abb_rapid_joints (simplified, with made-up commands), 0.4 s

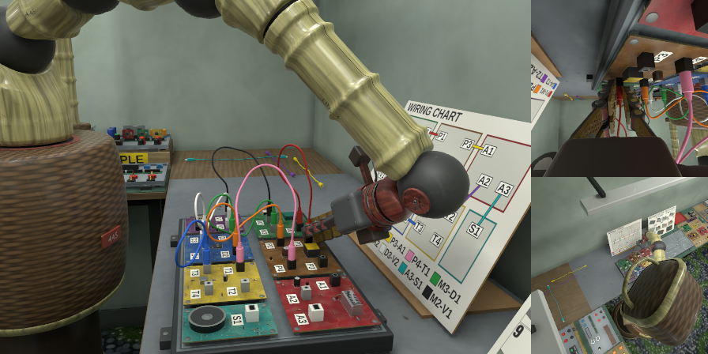R joints 12 64 19 51 29 99 25, 609 14 871, -60 61 -52, -72 -69 1, 10. Torso joints 260. Base. Camera 711 -701 1160, -25 93 -26, 96 26 1
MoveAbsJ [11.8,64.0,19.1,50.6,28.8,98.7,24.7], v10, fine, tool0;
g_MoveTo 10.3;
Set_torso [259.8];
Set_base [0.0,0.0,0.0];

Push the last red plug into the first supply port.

MoveAbsJ [11.8,63.2,19.5,51.3,28.7,97.9,24.4], v10, fine, tool0;
g_MoveTo 21.4;
Set_base [0.1,0.0,0.0];
